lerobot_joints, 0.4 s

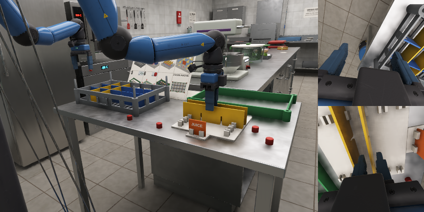R joints 53 12 83 0 -95 51, 335 -559 74, -1 0 -100, -97 25 1, 24. L joints -2 28 76 0 -104 2, 600 199 172, 0 0 -100, 0 -100 0, 94. Torso joints 845. Base. Camera -433 -648 327, 89 34 -31, 34 -94 -5
{"right_j1.pos": 53.2, "right_j2.pos": 11.7, "right_j3.pos": 82.5, "right_j4.pos": -0.3, "right_j5.pos": -94.5, "right_j6.pos": 51.5, "right_grip.pos": 25, "left_j1.pos": -1.8, "left_j2.pos": 27.9, "left_j3.pos": 75.7, "left_j4.pos": 0.1, "left_j5.pos": -103.7, "left_j6.pos": 1.8, "left_grip.pos": 100, "t1.pos": 845.0, "forward.pos": 0.0, "left.pos": 0.0, "turn_left.pos": 0.0}

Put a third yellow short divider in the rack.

{"right_j1.pos": 53.2, "right_j2.pos": 12.0, "right_j3.pos": 76.3, "right_j4.pos": -0.3, "right_j5.pos": -88.6, "right_j6.pos": 51.5, "right_grip.pos": 25, "left_j1.pos": -1.8, "left_j2.pos": 27.9, "left_j3.pos": 75.8, "left_j4.pos": 0.1, "left_j5.pos": -103.7, "left_j6.pos": 1.8, "left_grip.pos": 100, "t1.pos": 845.0, "forward.pos": 0.1, "left.pos": 0.1, "turn_left.pos": 0.0}
